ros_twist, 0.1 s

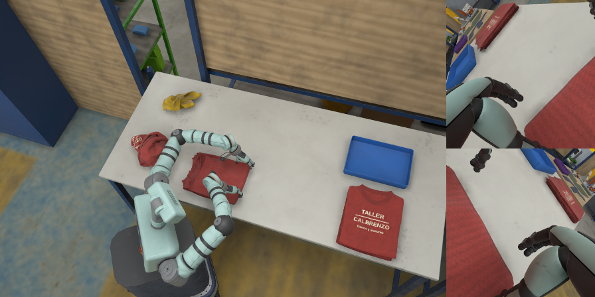R 459 127 917, -6 1 -100, 95 -31 -6, 70, tips 13 -2 105, 18 81 106, 4 80 105. L 571 280 913, -5 4 -100, -81 59 6, 70, tips 12 2 104, 18 -80 106, 3 -81 105. Base. Camera 355 -743 2877, 6 51 -86, 96 -27 -9

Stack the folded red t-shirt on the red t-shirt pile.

right_twist: {linear: {x: 0.001, y: 0.000, z: -0.076}, angular: {x: 0.00, y: 0.00, z: 0.00}}
right_gripper: {position: 0.070}
right_thumb: {thumb_x: 0.000, thumb_y: 0.000, thumb_z: 0.000}
right_index: {index_x: 0.000, index_y: 0.000, index_z: 0.000}
right_middle: {middle_x: 0.000, middle_y: 0.000, middle_z: 0.000}
left_twist: {linear: {x: 0.008, y: -0.001, z: -0.059}, angular: {x: 0.00, y: 0.00, z: 0.00}}
left_gripper: {position: 0.069}
left_thumb: {thumb_x: 0.000, thumb_y: 0.000, thumb_z: 0.000}
left_index: {index_x: 0.000, index_y: 0.000, index_z: 0.000}
left_middle: {middle_x: 0.000, middle_y: 0.000, middle_z: 0.000}
cmd_vel: {linear: {x: 0.000, y: 0.000}, angular: {z: 0.00}}
